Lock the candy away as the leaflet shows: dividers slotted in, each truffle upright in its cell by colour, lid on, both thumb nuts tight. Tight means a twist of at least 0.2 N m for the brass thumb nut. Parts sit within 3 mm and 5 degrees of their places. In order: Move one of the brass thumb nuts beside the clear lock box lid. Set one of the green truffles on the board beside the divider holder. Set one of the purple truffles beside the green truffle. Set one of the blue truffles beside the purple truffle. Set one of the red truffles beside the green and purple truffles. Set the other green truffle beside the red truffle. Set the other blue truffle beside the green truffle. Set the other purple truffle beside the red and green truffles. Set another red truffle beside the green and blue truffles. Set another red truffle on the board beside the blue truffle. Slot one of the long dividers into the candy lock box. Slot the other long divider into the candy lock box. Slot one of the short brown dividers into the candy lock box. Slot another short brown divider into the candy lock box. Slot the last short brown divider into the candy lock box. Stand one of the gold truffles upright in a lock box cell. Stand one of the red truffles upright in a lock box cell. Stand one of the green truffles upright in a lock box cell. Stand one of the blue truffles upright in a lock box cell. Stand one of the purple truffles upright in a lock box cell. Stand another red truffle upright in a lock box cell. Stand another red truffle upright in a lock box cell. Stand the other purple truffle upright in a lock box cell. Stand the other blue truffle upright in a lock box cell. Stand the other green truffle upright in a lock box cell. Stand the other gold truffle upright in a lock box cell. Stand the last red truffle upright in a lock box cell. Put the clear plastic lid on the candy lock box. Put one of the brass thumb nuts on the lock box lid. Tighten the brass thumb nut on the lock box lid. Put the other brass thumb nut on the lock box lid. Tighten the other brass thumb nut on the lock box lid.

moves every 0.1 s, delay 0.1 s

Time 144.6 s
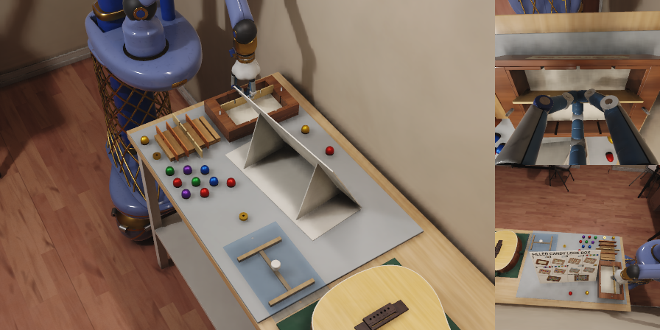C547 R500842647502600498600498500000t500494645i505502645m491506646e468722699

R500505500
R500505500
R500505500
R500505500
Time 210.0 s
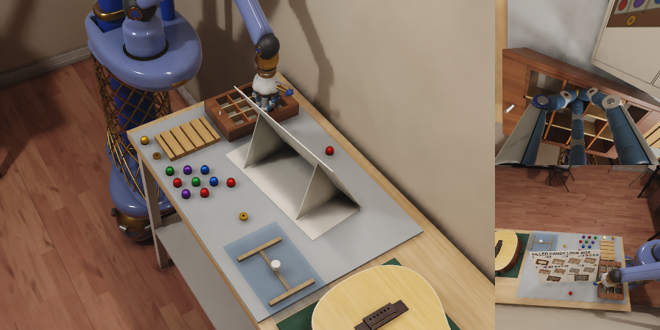C547 R516844633500600501407500463005t500490647i509505647m491505647e474730681

R501500502i500500499
hold
R500499500
R500491500
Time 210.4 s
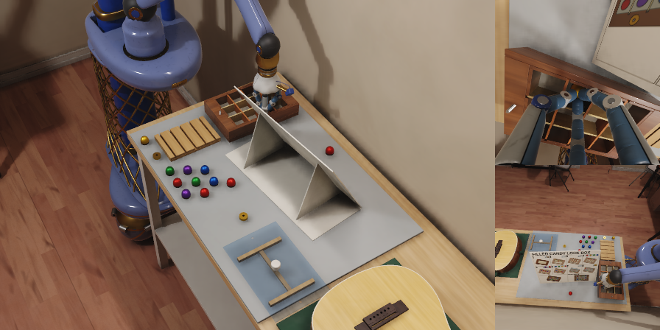C547 R516844634500600501407500463004t500490647i509505646m491505647e474730682

R500482500
R499481500
R499486500
R500492500
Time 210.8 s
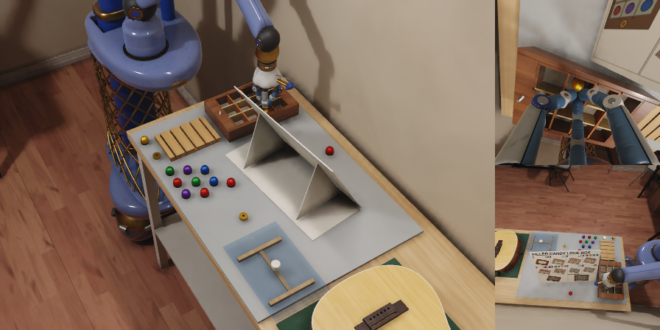C547 R516837634500600500407500463004t500490647i509505646m491505647e471727683

hold
hold
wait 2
R507497494500502497500t500494500i505503500m495502500
R515496487499505494500t500489500i510505500m491505500
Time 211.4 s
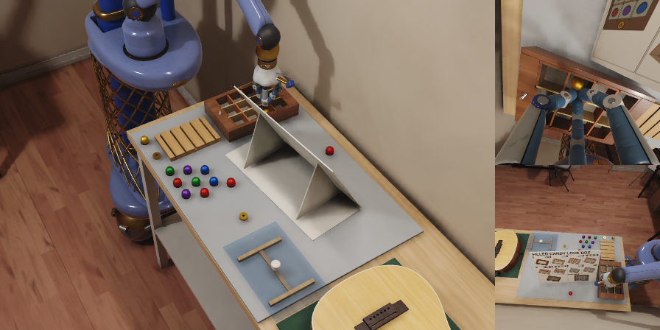C547 R516836634500600501407500463004t500490647i509505646m491505647e471727683

R526500479499507493500t500486500i512507500m488507500
R535504473500507492500
R539506468500508491500
R539507467499509490500
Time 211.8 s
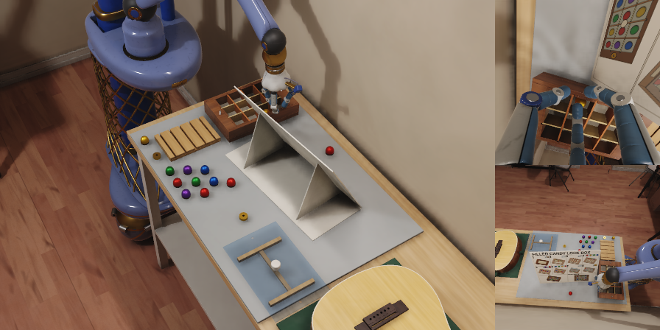C547 R530836623511599500404510473030t500476647i520511646m480511646e476735675

R539508469499509489500
R539508469499509489500
R539508468499509489500
R539508469499509489500
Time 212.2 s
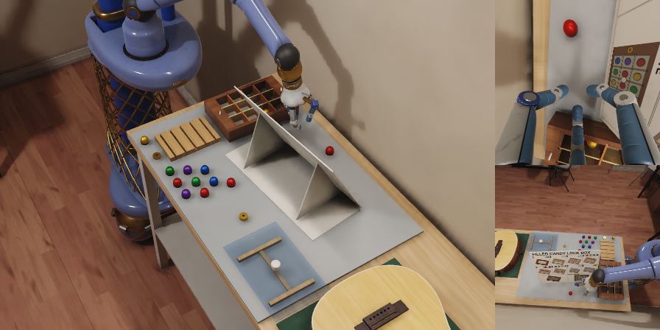C547 R545840611523597497404522485033t500475647i521512646m479512647e480745668

R537508470499509489500
R533507473498508490500
R525505480499506492500
R516503487499504495500
